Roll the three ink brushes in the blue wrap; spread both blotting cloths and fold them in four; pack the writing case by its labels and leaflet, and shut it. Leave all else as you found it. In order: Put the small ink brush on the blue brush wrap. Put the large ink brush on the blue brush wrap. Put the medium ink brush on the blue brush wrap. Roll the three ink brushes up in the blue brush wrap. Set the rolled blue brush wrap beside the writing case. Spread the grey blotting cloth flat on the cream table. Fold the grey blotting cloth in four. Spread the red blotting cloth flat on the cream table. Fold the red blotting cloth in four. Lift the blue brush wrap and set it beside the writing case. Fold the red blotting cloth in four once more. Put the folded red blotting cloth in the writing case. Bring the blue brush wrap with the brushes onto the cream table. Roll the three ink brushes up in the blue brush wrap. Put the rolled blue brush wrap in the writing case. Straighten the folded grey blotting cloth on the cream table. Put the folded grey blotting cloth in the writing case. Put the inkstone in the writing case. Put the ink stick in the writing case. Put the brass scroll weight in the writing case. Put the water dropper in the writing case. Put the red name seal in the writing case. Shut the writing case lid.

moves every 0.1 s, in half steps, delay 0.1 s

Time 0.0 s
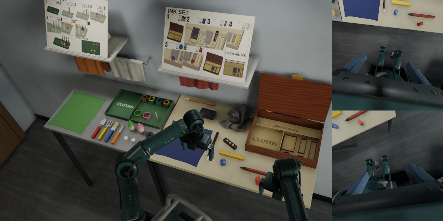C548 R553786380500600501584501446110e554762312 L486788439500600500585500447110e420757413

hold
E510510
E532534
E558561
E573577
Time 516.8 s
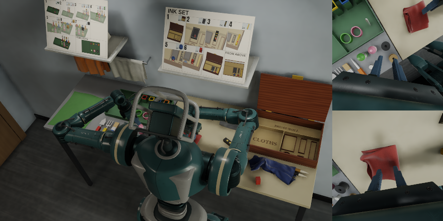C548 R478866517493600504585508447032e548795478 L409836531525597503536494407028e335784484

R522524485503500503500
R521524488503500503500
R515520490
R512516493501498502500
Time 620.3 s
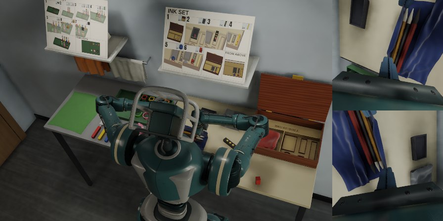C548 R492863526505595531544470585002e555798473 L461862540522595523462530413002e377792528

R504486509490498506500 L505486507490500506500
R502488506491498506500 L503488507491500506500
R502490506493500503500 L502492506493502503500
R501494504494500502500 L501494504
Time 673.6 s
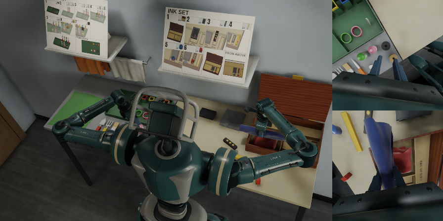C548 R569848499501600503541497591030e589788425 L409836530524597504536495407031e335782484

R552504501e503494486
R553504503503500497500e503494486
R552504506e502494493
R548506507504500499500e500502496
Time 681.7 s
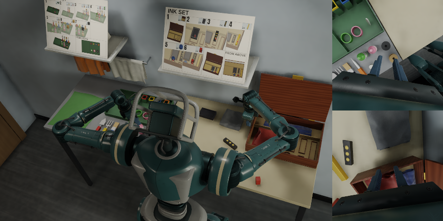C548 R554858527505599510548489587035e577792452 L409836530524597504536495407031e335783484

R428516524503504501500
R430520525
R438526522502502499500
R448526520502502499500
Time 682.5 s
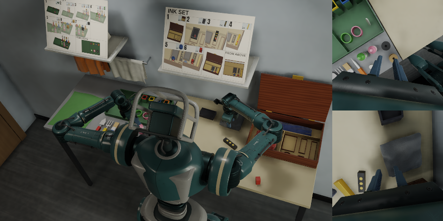C548 R532869535505599511550488586035e566799465 L409836530524597504536495407031e335782484

R491516504
hold
hold
R501510502
R502520506
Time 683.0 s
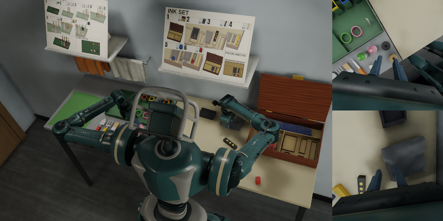C548 R531870536505599511550488586035e564800465 L409836530524597504536495407031e335782484

R503530507500498500500
R504532509
R503528507500498500500
R503520507
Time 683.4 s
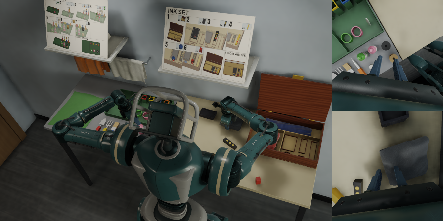C548 R531876537505599511549488586035e562803466 L409836530524597504536495407031e335782484

R501512504
hold
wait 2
R501502502500500500493
R501502502500500500486
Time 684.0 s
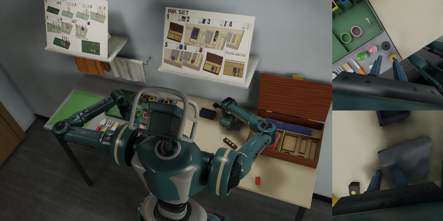C548 R532878538505599511549488586035e561804467 L409836530524597504536495407031e335782484

R501502504
R504500505500500500490
hold
R501500504500500500492
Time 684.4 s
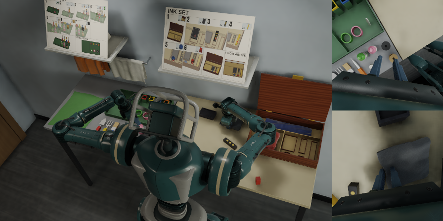C548 R532878539505599511549488586016e561804467 L409836530524597504536495407031e335782484

R501500504500500500492e498492505
R503502503500500500495
R503504503
R503508503
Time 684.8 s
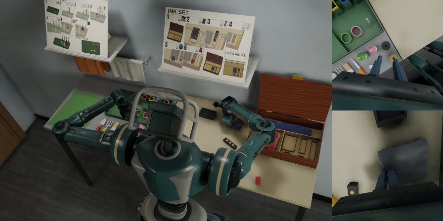C548 R532877539505599511549488586006e561802467 L409836530525597504536495407031e335782484

hold
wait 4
R502506499
R502504499
R500502500
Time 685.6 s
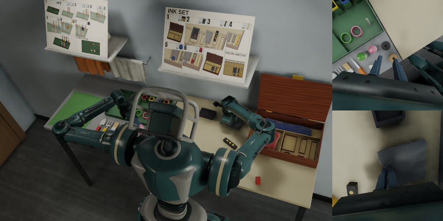C548 R533877540505599511549488586006e561802468 L409836530524597504536495407031e335782484

R500500500
R500498500
R500498500500500500490
R500496500
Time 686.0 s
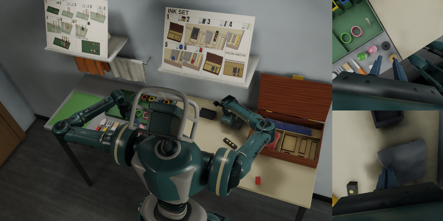C548 R533876540505599511549488586004e561802468 L409836530524597504536495407031e335782484

R499494498
R499484498
R500476500
R500468500502500499500
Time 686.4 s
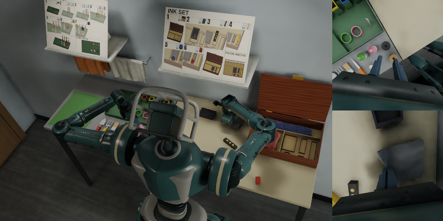C548 R533874540505599511549488586003e562801467 L409836530524597504536495407031e335782484

R499464498
R499466498
R499476498502500499500
R499488498
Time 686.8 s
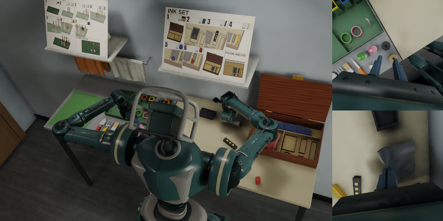C548 R532867540505599512549487586003e564798467 L409836530524597504536495407031e335782484

hold
hold
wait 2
R497510499
R496520495
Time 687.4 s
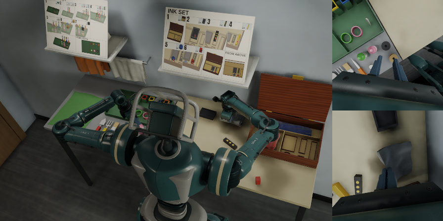C548 R532866539506599513549486586003e564798467 L409836530524597504536495407031e335782484

R496526491
R496528489
R496528489
R496526491
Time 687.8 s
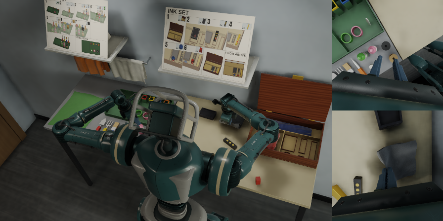C548 R531871538506599513549486586003e564801466 L409836530524597504536495407031e335782484

R497520493
R495516493500500500510
R495508493500500500504
R495504493500500500508
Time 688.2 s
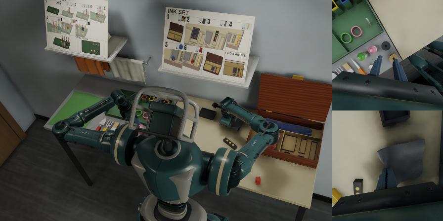C548 R531875536506599513549486586011e564802465 L409836530524597504536495407031e335782484

R497500493
R497500493500500500516
R497500493
R495502493500500500511
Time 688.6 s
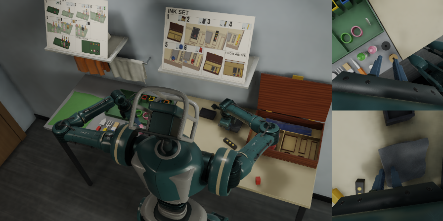C548 R530875535506599513549486586026e564802464 L409836530524597504536495407031e335782484

hold
R499498496500500500504
R500492500
R501486502e501486504
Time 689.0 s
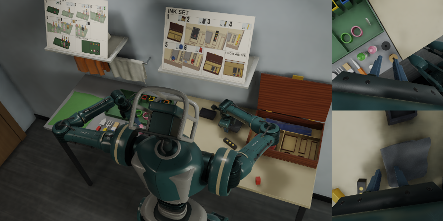C548 R529875534506599513549486586038e565802464 L409836530524597504536495407031e335782484

R501482504
R501482504
R501490502
R500496500500500500503
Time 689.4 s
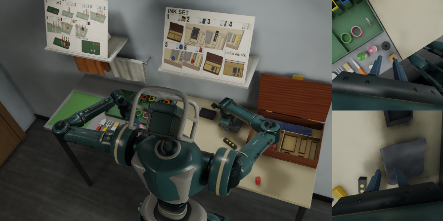C548 R529872534506599513549486586038e565800465 L409836530524597504536495407031e335782484

hold
hold
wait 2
R501508504498500501500
R502516506497502499500
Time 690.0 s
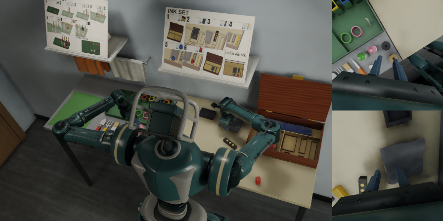C548 R530872534506599513549486586041e565800465 L409836530524597504536495407031e335782484

R503522507497502499500
R500524506497502499500
R500522506496502501500
R502516506498502501500
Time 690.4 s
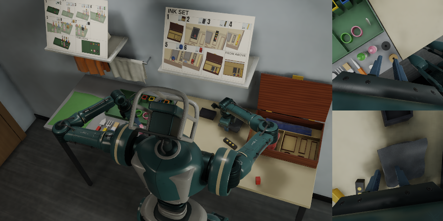C548 R530876536506599511550488586041e562803466 L409836530524597504536495407031e335782484

R501508504500502500500
hold
hold
hold
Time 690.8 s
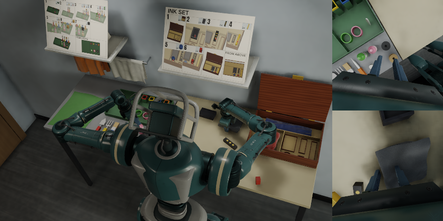C548 R530878536506599510551488585041e562803467 L409836530524597504536495407031e335782484

R501500502500500500496
R501500504502500499491
R502500506
R504500505504500499496
R504500505504500499500
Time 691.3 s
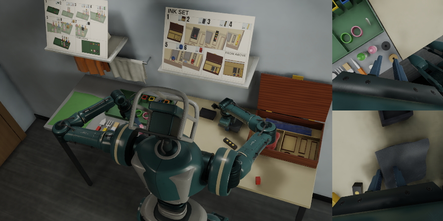C548 R531878537507599511551487585028e561803467 L409836530524597504536495407031e335782484

R503500503504500499496
R501500504503500497500
R501500504505500496495
R502500506505500496500
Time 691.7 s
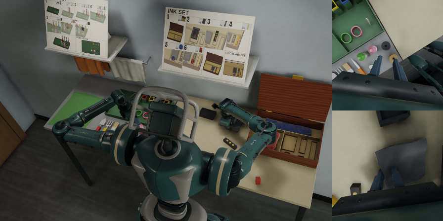C548 R531878538509599514550484585020e562803467 L409836530524597504536495407031e335782484

R504500505507500497497
R504500505507500497500
R501500504506500498500
R501500502
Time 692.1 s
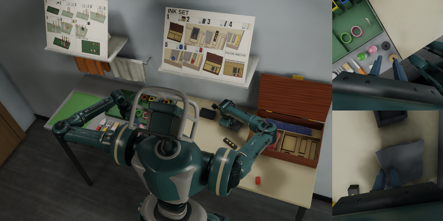C548 R532878539511598518550479584016e562803466 L409836530524597504536495407031e335782484

hold
hold
R500500500501500497497
R499500498503500497493
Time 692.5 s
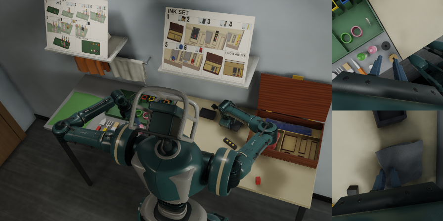C548 R532878539512597519550478584014e562803466 L409836530524597504536495407031e335782484

hold
R499504496502500499495
R499504496500500500495
R498504494
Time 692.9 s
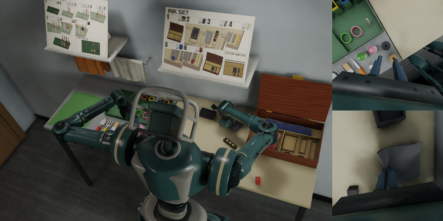C548 R531877539513597521549475583006e563803466 L409836530524597504536495407031e335782484

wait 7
R499504498
R499502498
R499500498
R501498497498500501500
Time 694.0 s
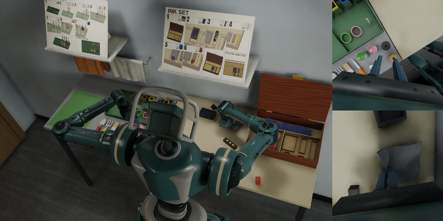C548 R531877538513597521549475583006e563802465 L409836530524597504536495407031e335782484

R501496497496500501500
R500496500497500503500
R501494502497500503500
R501490502497500503490
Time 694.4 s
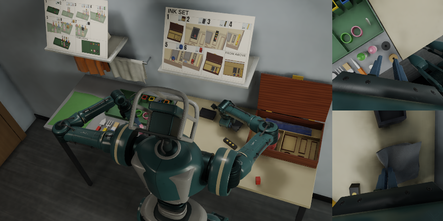C548 R531876538511597520550477584005e563802465 L409836530524597504536495407031e335782484

R500482500497500503500
R500476500495500504500
R500468500495500504500
R497464499495500504500
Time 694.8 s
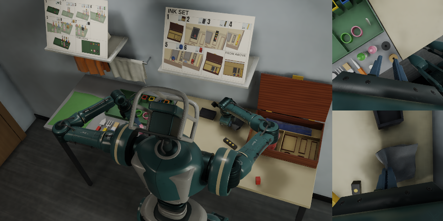C548 R531872538509598517550481584004e564800466 L409836530524597504536495407031e335782484

R497466499497500503500e505478502
R499472498
R499486498498500501500
R500494500
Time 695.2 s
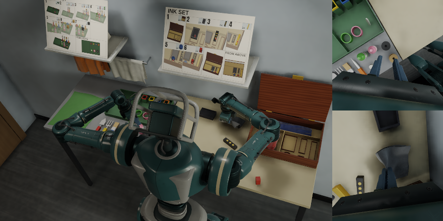C548 R531865538507599515551484585004e565797466 L409836530524597504536495407031e335783484

hold
hold
R498492494503500501500
R496482491
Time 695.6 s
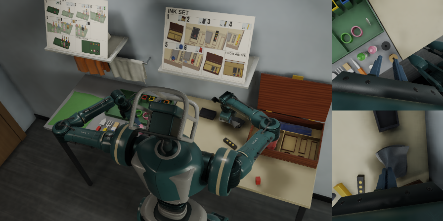C548 R531865538507599514551484585004e565796466 L409836530524597504536495407031e335783484

R495474487504500500500
R492472486504502500500
R492470484507502502500
R493468481507502502500
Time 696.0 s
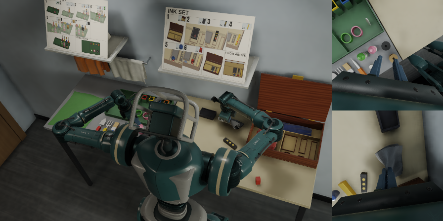C548 R530860535506598518552482584004e568794463 L409836530524597504536495407031e335783484

R491464478508502503500
R491462476508506505500
R492460475511508506500
R492460475512512508500
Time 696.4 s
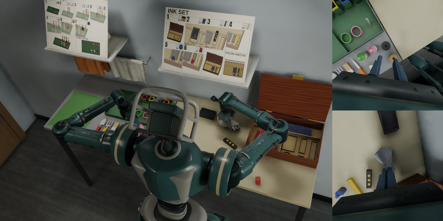C548 R528852530504597524555478581004e573792458 L409836530524597504536495407031e335783484

R493464477511514511500
R496472480507514512500
R499480487505516513500
R503486490504518516500
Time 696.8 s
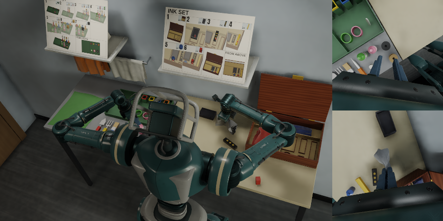C548 R527845526499595530564477573004e577791452 L409836530524597504536495407031e335783484

R503490492503518518500e516498475
R505490492503520518500
R506490493501522519500
R508492493500524522500
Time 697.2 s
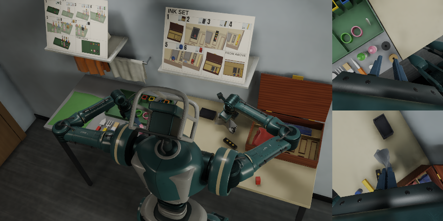C548 R528843524492594533576484563004e580791447 L409836530524597504536495407031e335782484

R508494493500526522500
R508496493500526522500
R509496494497526520500
R509498496497524520500
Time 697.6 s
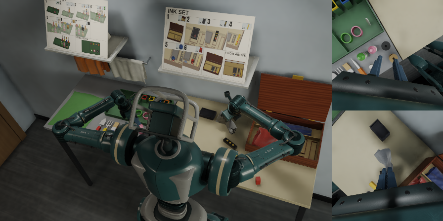C548 R529841523484592535588497548004e583793442 L409836530524597504536495407031e335782484

R511500496495524521500
R513500495496524523500
R516500496494524524500
R516500496492524523500
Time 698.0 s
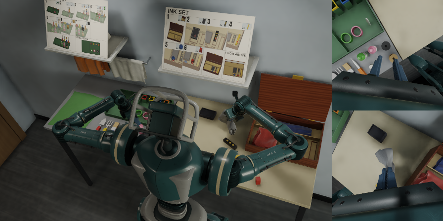C548 R532842522476590536594513532004e584795437 L409836530524597504536495407031e335782484

R516500498490524523500
R516500498490522523500
R516500498488522524500
R518502497487522522500
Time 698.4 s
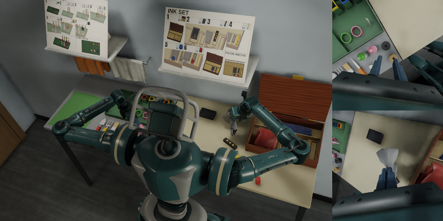C548 R535841521467588534594530514004e585796433 L409836530524597504536495407031e335782484

R518502497487520522500
R516500498486520520500
R516500498486518520500
R516502498488516518500
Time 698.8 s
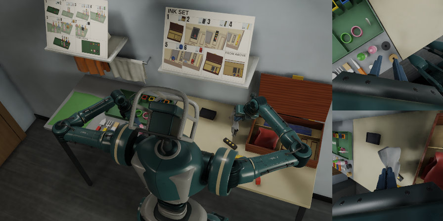C548 R539842521458585532589545497004e586797432 L409836530524597504536495407031e335782484

R518504497488516518500
R516504498487516516500
R516504496487514516500
R516504496487512516500
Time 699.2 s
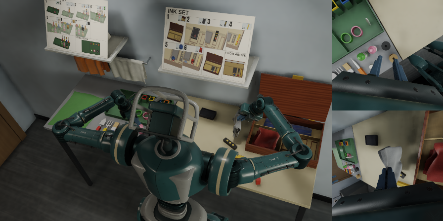C548 R542842520451582529582555482004e586798430 L409836530524597504536495407031e335782484

R516506498486512514500
R514506499487512511500
R510504498491508510500e501496502
R508504499492506507500
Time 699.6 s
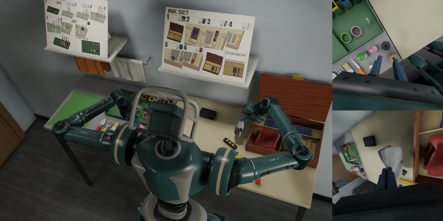C548 R545844520446580526574560470004e586799430 L409836530524597504536495407031e335782484

R506502500
hold
hold
hold
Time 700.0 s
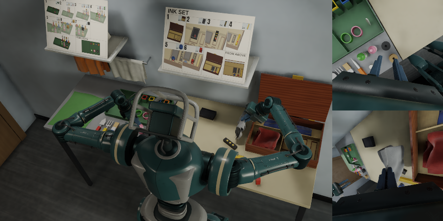C548 R546844520444579525572561468004e586798431 L409836530524597504536495407031e335782484

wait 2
R509506494501500502500
R518514491501500504500
R527520487502502506500
R531520486502502506500
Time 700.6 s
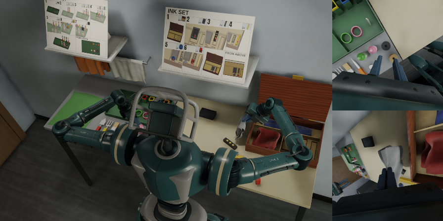C548 R549846518443578526571563468004e586800428 L409836530524597504536495407031e335782484

R534522482502500506500
R532522483502500506500
R534522482501500504500
R534520482501500504500
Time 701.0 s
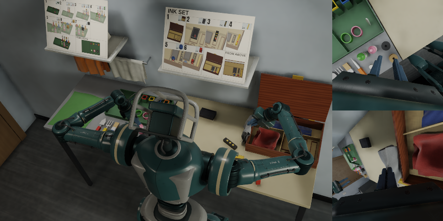C548 R555850515440575527568566469004e587801424 L409836530524597504536495407031e335782484

R536516482501500504500
R536514482501500504500
R538514483
R540514482501500502500
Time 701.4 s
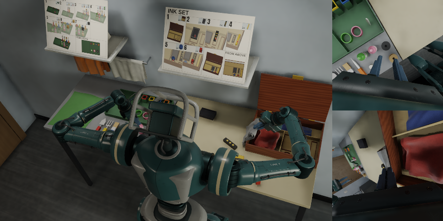C548 R563854511438573528567568470004e587803421 L409836530524597504536495407031e335782484

R538512481501500502500
R534510482501500502500
R527508487501500502500
R520508490
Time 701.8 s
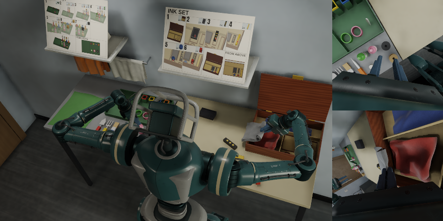C548 R570856507437573528566569470004e587803420 L409836530524597504536495407031e335782484

R510504494
hold
hold
hold
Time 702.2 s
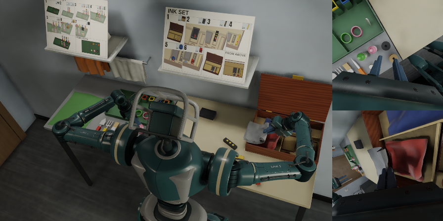C548 R572857506437572528566569470004e587803419 L409836530524597504536495407031e335782484

hold
R510504498
R519508495
R529510491
R532510489e501496502
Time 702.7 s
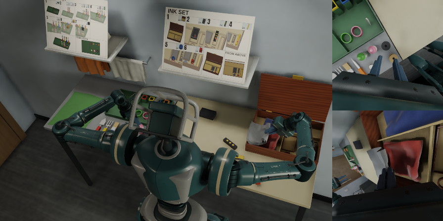C548 R576858505437572528566569470004e587804420 L409836530524597504536495407031e335782484

R532512488
R528512489
R524516491
R522516491
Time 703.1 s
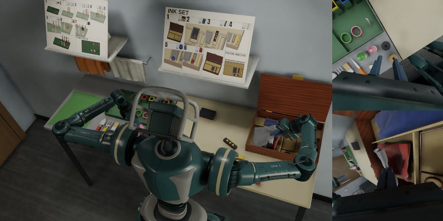C548 R582861503437572528566569470004e587804420 L409836530524597504536495407031e335782484

R520516490
R519516493
R513514495
R509512496
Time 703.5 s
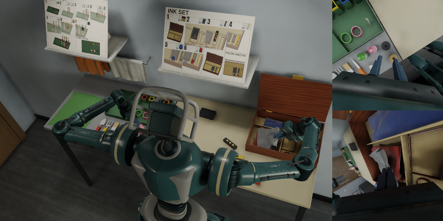C548 R586864501437572528566569470004e586805421 L409836530524597504536495407031e335782484

hold
R504502499
hold
hold
